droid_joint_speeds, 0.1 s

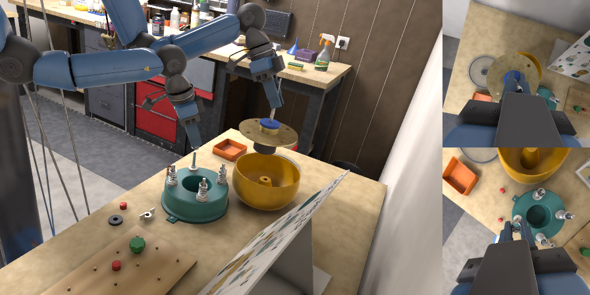R joints -48 25 74 0 -79 0, 468 220 159, 22 26 -94, 75 -66 -1, 21. L joints 17 21 100 6 -92 -11, 628 357 279, 49 3 -87, 7 -100 0, 10. Torso joints 845. Camera 904 -464 572, -40 79 -47, 85 51 12

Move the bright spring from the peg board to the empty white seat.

[-0.01, -0.01, 0.02, 0.00, 0.00, 0.01, 1.00, 0.00, 0.00, 0.01, 0.00, 0.00, 0.00, 1.00, 0.000]
